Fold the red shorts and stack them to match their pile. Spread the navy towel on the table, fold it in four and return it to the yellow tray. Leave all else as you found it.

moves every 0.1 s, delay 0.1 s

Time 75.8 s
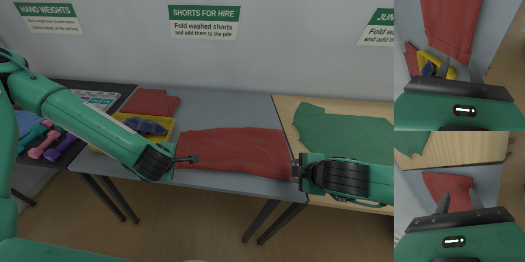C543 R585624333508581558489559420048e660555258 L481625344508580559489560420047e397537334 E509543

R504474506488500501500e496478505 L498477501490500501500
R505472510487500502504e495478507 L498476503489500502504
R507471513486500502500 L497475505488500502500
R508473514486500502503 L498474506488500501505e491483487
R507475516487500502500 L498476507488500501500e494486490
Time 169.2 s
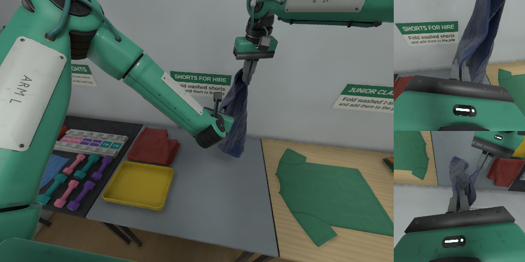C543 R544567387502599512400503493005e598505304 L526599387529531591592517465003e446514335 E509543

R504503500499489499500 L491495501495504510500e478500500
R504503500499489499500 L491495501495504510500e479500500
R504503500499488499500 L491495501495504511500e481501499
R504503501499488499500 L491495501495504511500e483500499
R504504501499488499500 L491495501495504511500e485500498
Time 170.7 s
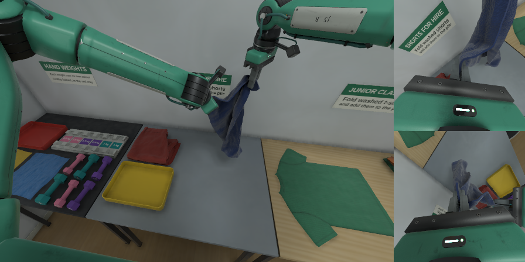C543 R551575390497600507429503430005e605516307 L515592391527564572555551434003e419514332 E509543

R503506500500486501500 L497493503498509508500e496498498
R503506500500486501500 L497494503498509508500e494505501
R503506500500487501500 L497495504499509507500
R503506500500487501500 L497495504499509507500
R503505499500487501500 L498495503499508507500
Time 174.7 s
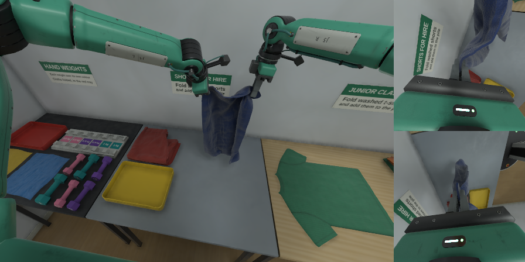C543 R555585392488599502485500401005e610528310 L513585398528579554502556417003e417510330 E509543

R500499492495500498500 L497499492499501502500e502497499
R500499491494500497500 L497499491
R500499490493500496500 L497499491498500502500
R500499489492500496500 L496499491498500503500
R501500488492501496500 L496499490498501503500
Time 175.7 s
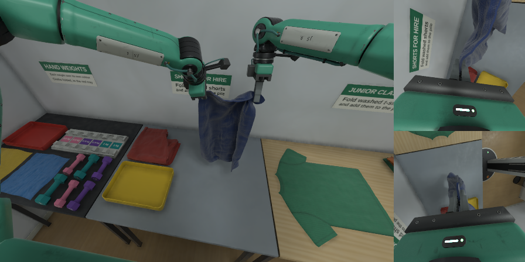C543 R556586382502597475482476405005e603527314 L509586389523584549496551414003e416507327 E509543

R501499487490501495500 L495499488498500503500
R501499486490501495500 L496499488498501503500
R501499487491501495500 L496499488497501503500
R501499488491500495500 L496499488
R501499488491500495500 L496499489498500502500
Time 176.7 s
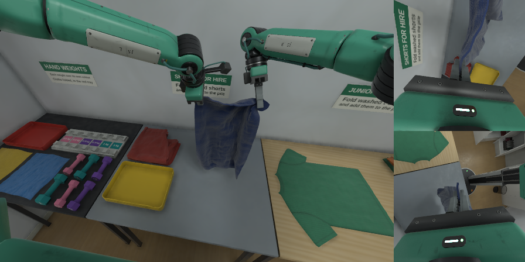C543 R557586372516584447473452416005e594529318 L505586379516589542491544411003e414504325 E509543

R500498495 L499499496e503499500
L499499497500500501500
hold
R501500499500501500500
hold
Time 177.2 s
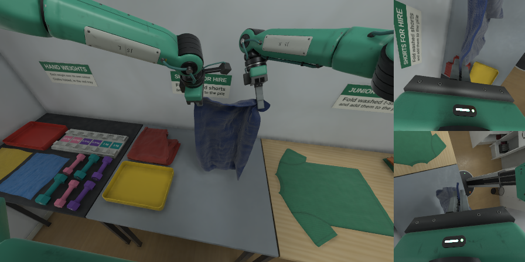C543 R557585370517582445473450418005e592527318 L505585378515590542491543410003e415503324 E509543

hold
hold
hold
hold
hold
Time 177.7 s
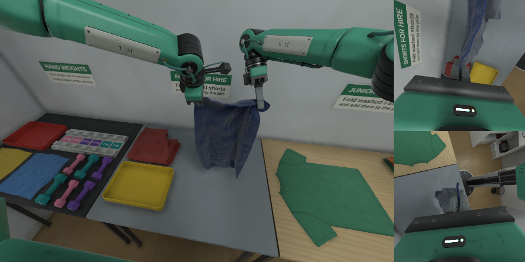C543 R557585370517582445472450418005e592527318 L505586378515590542491543410003e415503324 E509543

R500499498
hold
hold
hold
hold
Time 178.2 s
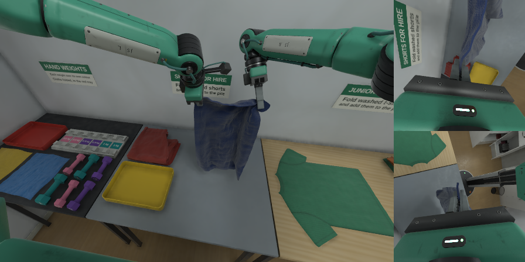C543 R557585370517582445472450418005e592527318 L505586378515590542491543410003e415503324 E509543

hold
hold
hold
hold
hold
hold
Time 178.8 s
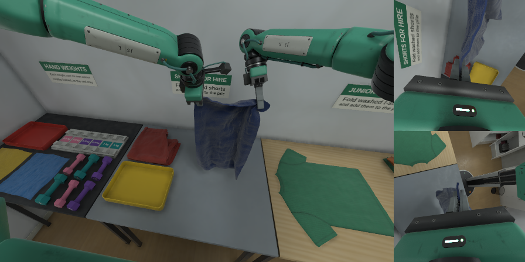C543 R557585370517582445472450418005e592527318 L505586378515590542491543410003e415503324 E509543

hold
hold
hold
hold
hold
hold
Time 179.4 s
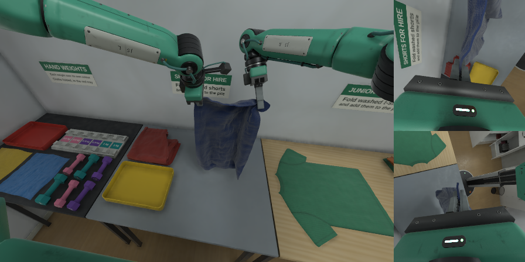C543 R557585370517582445472450418005e592527318 L505586378515590542491543410003e415503324 E509543

hold
hold
hold
hold
hold
hold
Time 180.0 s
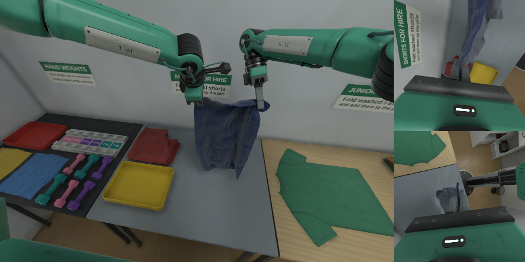C543 R557585370517582445472450418005e592527318 L505586378515590542491543410003e415503324 E509543

hold
hold
hold
hold
hold
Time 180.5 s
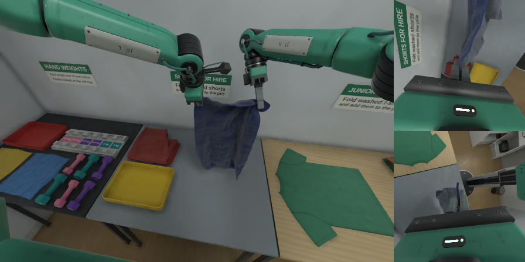C543 R557585370517582445472450418005e592527318 L505586378515590542491543410003e415503324 E509543

hold
hold
hold
hold
hold
hold
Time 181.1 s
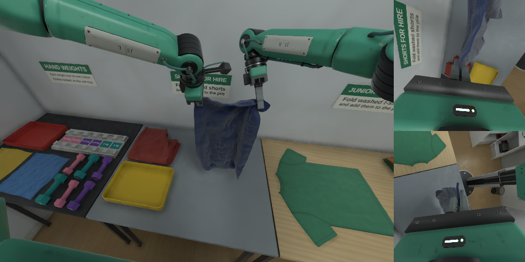C543 R557585370517582445472450418005e592527318 L505586378515590542491543410003e415503324 E509543

hold
R500499498499500500509
hold
R500499498500500500509
hold
R501499498502500500509
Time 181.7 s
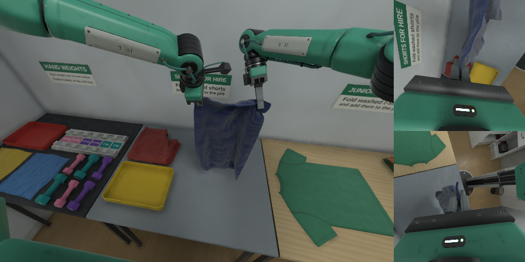C543 R557585370517581444472450418007e592527318 L505586378515590542491543410003e415503324 E509543

R502499498503499500500
R503498498504499499500
R503498498504499499500
R503499497505498499500
R504499497506498499500
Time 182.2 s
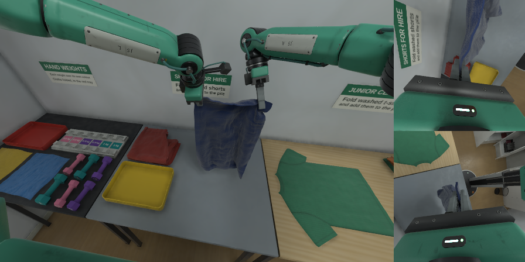C543 R558585370519584449473455415007e594525317 L505585378515590542491543410003e415503324 E509543

R505498498506498499500
R504498498506499500500
R504499498506499500500
R504499498506498499500
R504499497505498499500
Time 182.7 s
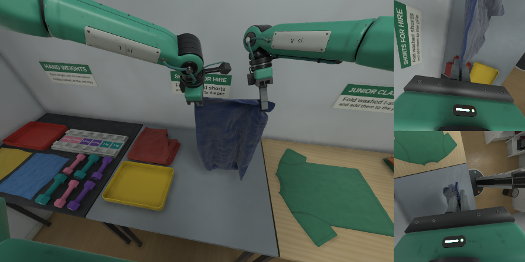C543 R560585370521589460475465410007e598521313 L505585378515590542491543410003e415503324 E509543

R504498498505499499500
R504498498504499499500
R503499498503499499500
hold
hold
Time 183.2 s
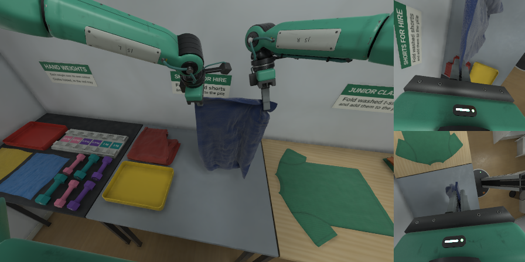C543 R561585370524591467477472407007e601519311 L505585378515590542491543410003e415503324 E509543

R501499499500500500500
hold
hold
hold
hold
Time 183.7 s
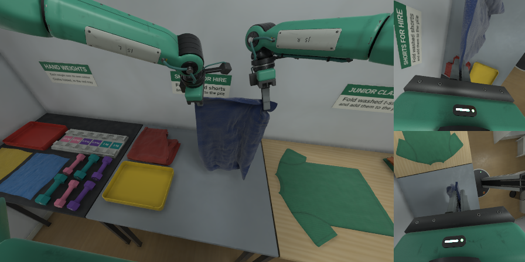C543 R562585370523591467477472407007e601519311 L505585378515590542491543410003e415503324 E509543

hold
hold
hold
hold
hold
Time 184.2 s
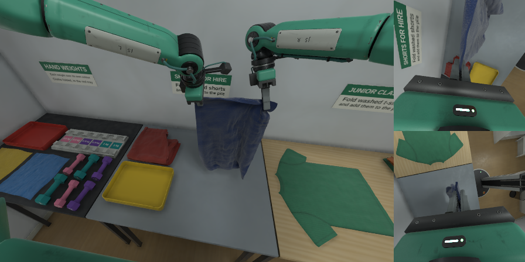C543 R562585370523591467477472407007e601519311 L505585378515590542491543410003e415503324 E509543

hold
hold
hold
hold
hold
hold
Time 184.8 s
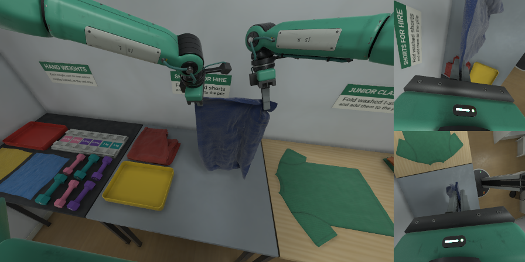C543 R562585370523591467477472407007e601519311 L505585378515590542491543410003e415503324 E509543

hold
hold
hold
hold
hold
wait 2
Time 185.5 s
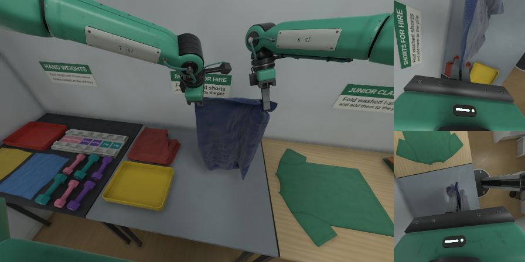C543 R562585370523591467477472407007e601519311 L505585378515590542491543410003e415503324 E509543

hold
hold
hold
hold
hold
hold
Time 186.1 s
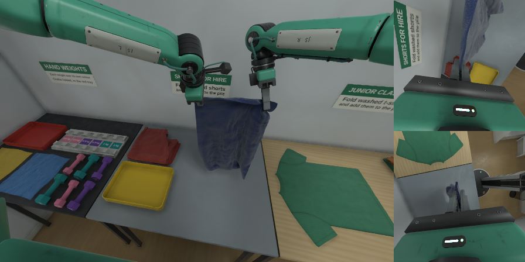C543 R562585370523591467477472407007e601519311 L505585378515590542491543410003e415503324 E509543

hold
R502500498501500500500
R503499498
R504499497502499500500
R504499497503499499500e500497498
R505499498503500499500e501496497
R505498498503500499500
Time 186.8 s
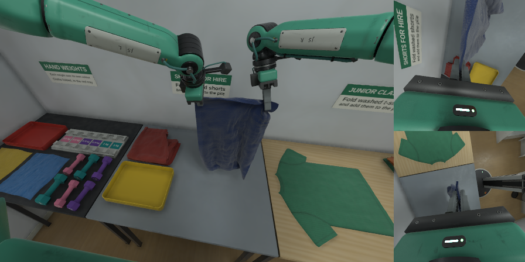C543 R562585369524592470478475406007e603517309 L505585378515590542491543410003e415503324 E509543

R505499498504499500500
R505499498504499499500
R505499498503499499500
R504499497503499500500
R504499498503499500500
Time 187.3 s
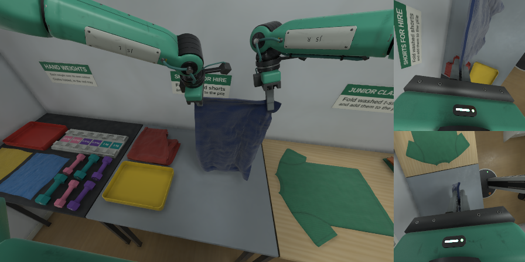C543 R565585369526594475479480404006e605515307 L505586378515590542491543410003e415503324 E509543

R504498498503499499497
R503498498502499499500
R502499498502499500500
hold
hold
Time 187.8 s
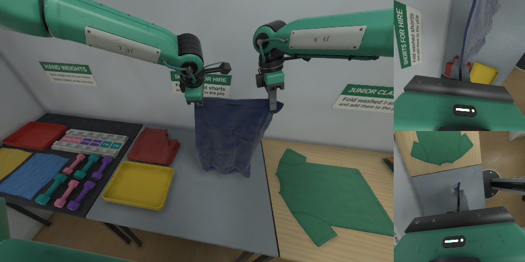C543 R566584369527594481481485403003e608514305 L505586378515590542491543410003e415503324 E509543

R500499498500500500509
hold
R500499499500500500509
hold
R500499498500500499509
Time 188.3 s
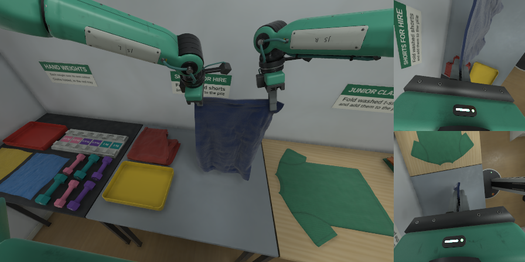C543 R567584369526595481481485403005e608514305 L505586378515590542491543410003e415503324 E509543

hold
hold
hold
hold
R501499499
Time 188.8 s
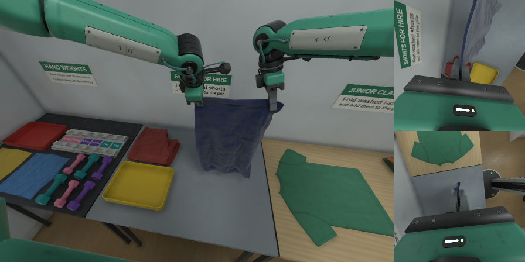C543 R566584369527594481481485403005e608514305 L505586378515590542491543410003e415503324 E509543

hold
hold
hold
hold
hold
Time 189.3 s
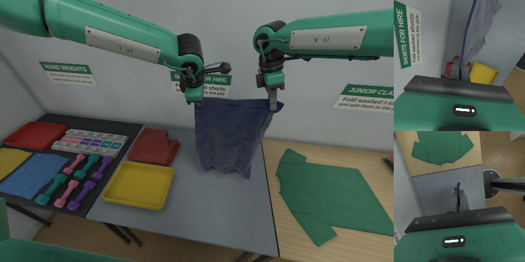C543 R567584369527594481481485403005e608514305 L505586378515590542491543410003e415503324 E509543

hold
hold
hold
hold
hold
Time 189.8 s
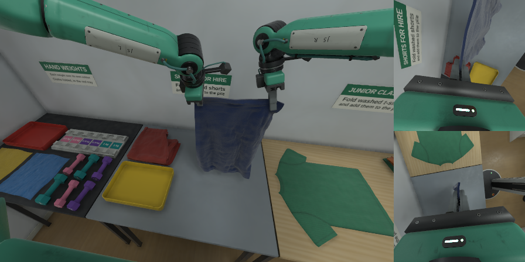C543 R567584369527594481481485403005e608514305 L505586378515590542491543410003e415503324 E509543

hold
hold
hold
hold
hold
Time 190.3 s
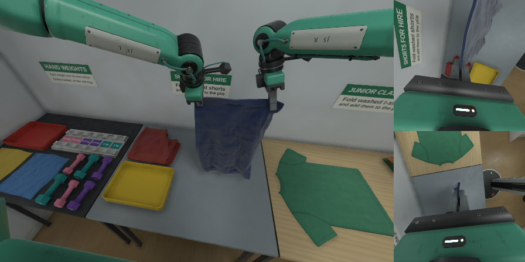C543 R567584369527594481481485403005e608514305 L505586378515590542491543410003e415503324 E509543

hold
hold
hold
hold
R501499498501500501500
R502499498
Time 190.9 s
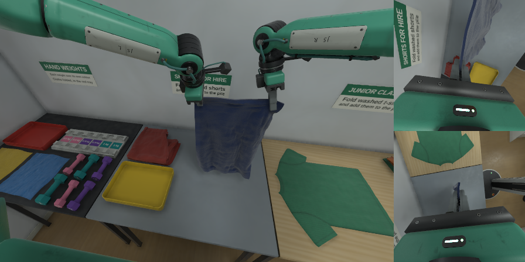C543 R567584369527594481481485403005e608514305 L505586378515590542491543410003e415503324 E509543

R504499498500500501500 L500499498500500499500
R504500498500500502500
R504500498 L499499499499500499500
R505500498500500501500 L498499499499500499500
R505499498500500501500 L498499499500500499500
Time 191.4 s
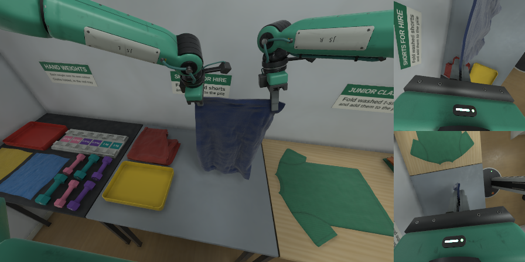C543 R568585369524595481482486403005e610515304 L505585378517590541492543410003e414504324 E509543

R504499498 L498499498500500499500
hold
R502500498501500500500
hold
hold
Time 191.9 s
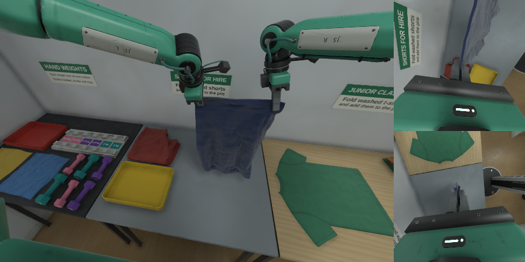C543 R569585368523596482482486403005e611515303 L505585378518589541492543410003e413504324 E509543

hold
R502499498500500500490
hold
hold
hold
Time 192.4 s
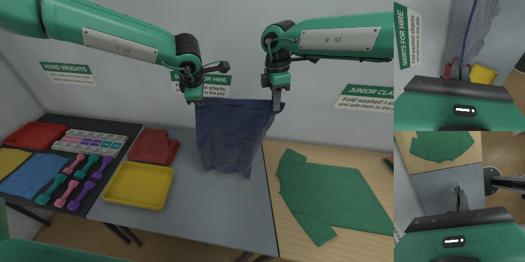C543 R569585368522596482482486403005e612515303 L506585378518589541492543410003e413504324 E509543

hold
hold
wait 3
R502499499 L498499499
Re496503502 Le500505501
hold
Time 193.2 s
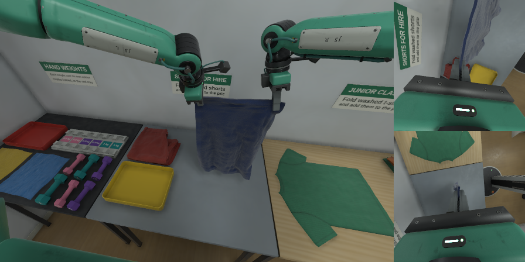C543 R569585368522596482482486403003e612515303 L506585378518589541492543410003e413504324 E509543

Re496507501 Le499508499
Re496508501 Le499509498
R502498498e496510500 Le498512498
Re496510500 L498497499e498512498
Re496512500 Le498513497
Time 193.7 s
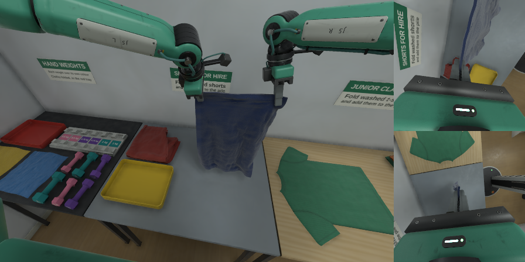C543 R569579369522596482482486403003e611512302 L506580378518589541492543410003e412502323 E509543

Re495513500 Le498514497
R501498498500500499500e495514500 L497498499e498515496
Re495515500 Le498516496
Re495515499 Le499517496
Re494515499 Le499518496
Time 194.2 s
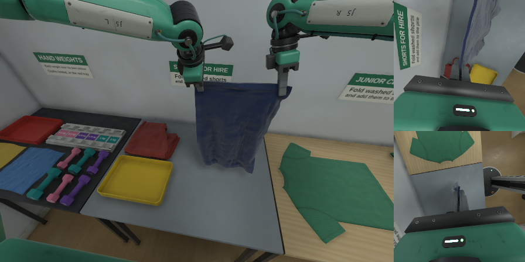C543 R569569369523596482482486403003e610508301 L505570378518589541492543410003e411499320 E509543

Re494516499 Le500518496
Re494517500 Le500518496
Re494516500 Le500518497
Re493515500 Le500518497
Re493515500 Le501517497
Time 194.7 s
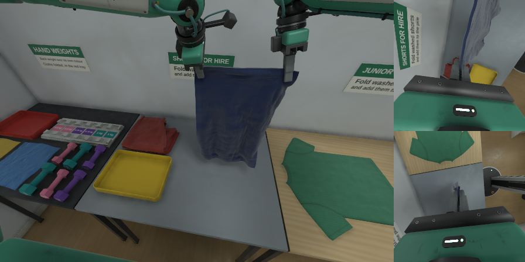C543 R569557369522596482482486403003e608504299 L506558378518589541492543410003e411496318 E509543

R502499498e493516500 Le501517497
Re493516500 Le501517497
Re493516500 Le502518498
Re492516501 L498498499e502517498
Re492515501 Le502516498
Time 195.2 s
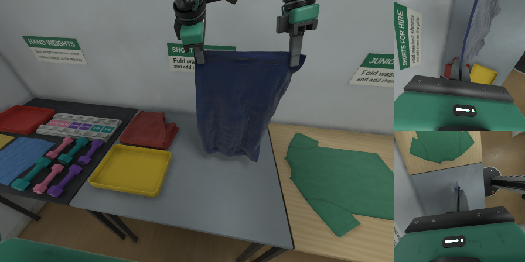C543 R569546369522596482482486403003e605501298 L506547379518589541492543410003e411493315 E509543

R502499498e493513501 Le502514498
R502499498e494511501 Le502512499
Re495510502 L498499498e502510500
Re496508502 Le502508500
hold
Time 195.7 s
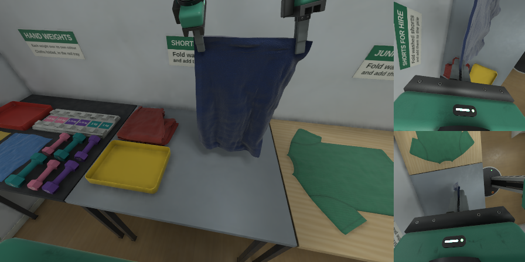C543 R569538369523596482482486403003e602499297 L506539378518589541492543410003e412492314 E509543

R502500498e497505502 Le501504501
hold
hold
hold
hold
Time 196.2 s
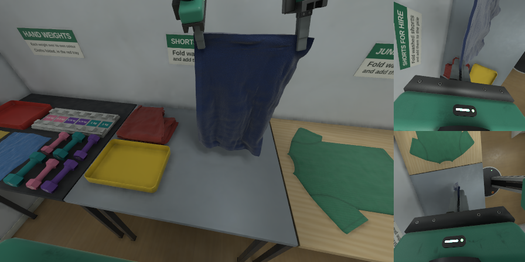C543 R569537369523596482482486403003e602499297 L506538378518589541492543410003e412492313 E509543

hold
hold
hold
hold
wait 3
R503500504501500500500 L499500505
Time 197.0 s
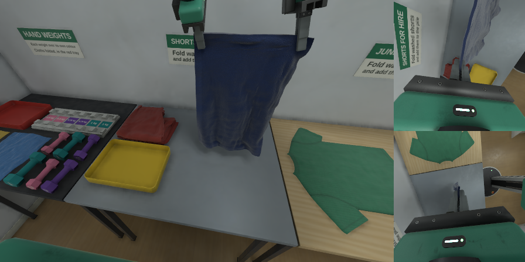C543 R569537369523596482482486403003e602499297 L506538378518589541492543410003e412492313 E509543

R504500510502500500500 L500500511
R505500514503499499500 L500500515501500500500
R505501517504499499500 L500500517
R505500518505499500500 L500499519
R506500520505499500500 L501499521501500500500
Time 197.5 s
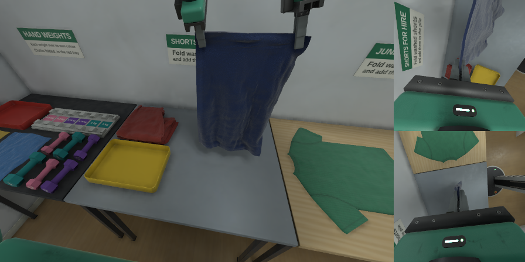C543 R570537375523596485483489402003e599500299 L507538384519589542492544410003e414494316 E509543

R506501522506499499500 L502500523
R507502524506499499500 L502501525501499500500
R507502525507499499500 L502502526501499500500
R507503526507499499500 L503502527502500500500e516508511
R507503527507498499500 L502502528
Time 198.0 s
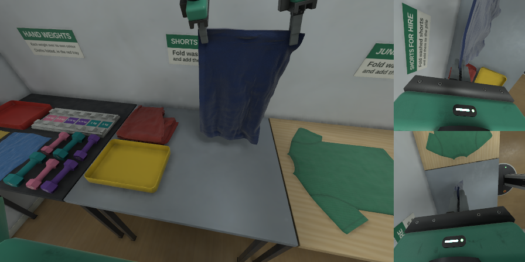C543 R572538387523597495485499401003e595503304 L509539397519588543493545411003e421497321 E509543

R507503527507498500500 L502502528502499500500
R508504528508499500500 L503503529
R508504528508499499500 L503503529502500499500
R508505528509498499500 L503503529
R508504527510498498500 L502504528502499500500
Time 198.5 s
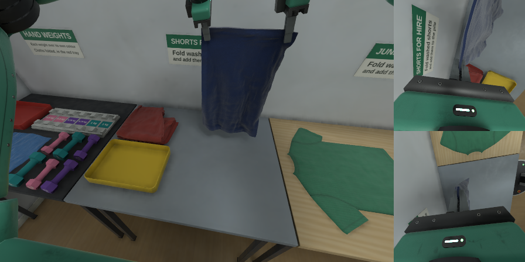C543 R575540402522597508487511401003e588509310 L512541412520587545493547412003e429503327 E509543

R508506526510498498500 L502506527502499500500
R508507525510498498500 L502507526502499500500
R508509524510498498500 L502508525502499500500
R508510522510498498500 L501509523503500500500
R507510520510499498500 L501510521
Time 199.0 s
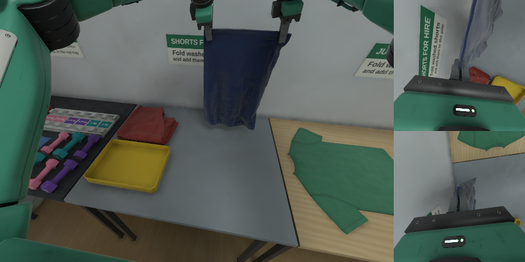C543 R577544415524594523491525404003e585514314 L514544425520586546494548413003e439510333 E509543

R506510518509499498500 L500509520502499500500
R506509516508499498500 L500508518
R507508515507499499500 L500507516
R506507513506499499500 L499506513502500500500
R505506509505499499500 L498506510
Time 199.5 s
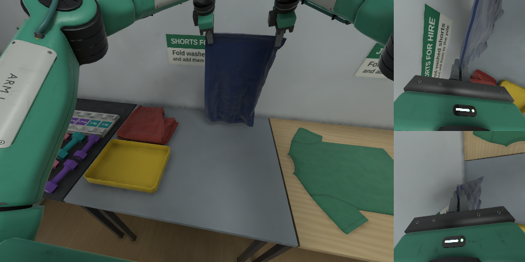C543 R579550427525589538495540409003e586518315 L517550436521585548495550414003e448517336 E509543

R504503504 L497502506
R504500500502500499500
hold
L496499499
hold
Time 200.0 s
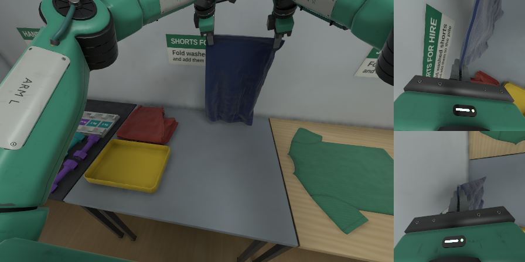C543 R580552430525587542497544410003e587519316 L517552439521585549494551414003e451520337 E509543

hold
hold
hold
hold
hold
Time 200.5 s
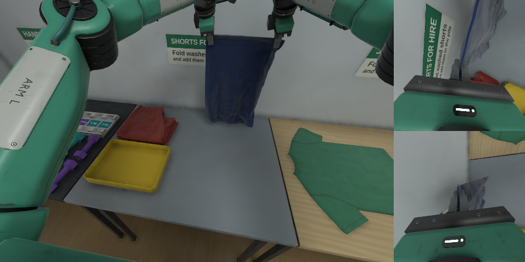C543 R580552430525587542497544410003e587519316 L517552440521585549494551414003e451520337 E509543

hold
hold
hold
hold
hold
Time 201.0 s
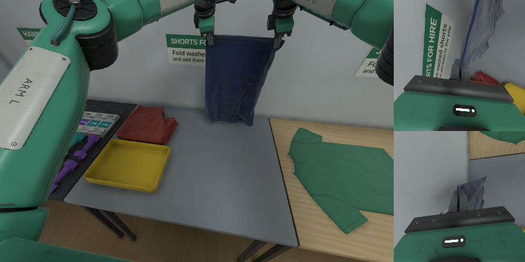C543 R580552430525587542497544410003e587519316 L517552440521585549494551414003e451520337 E509543

hold
hold
hold
hold
hold
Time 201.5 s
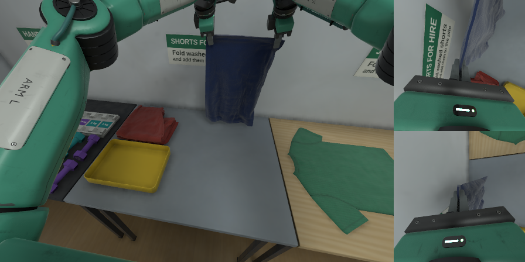C543 R580552430525587542497544410003e587519316 L517552440521585549494551414003e451520337 E509543

hold
hold
hold
hold
hold
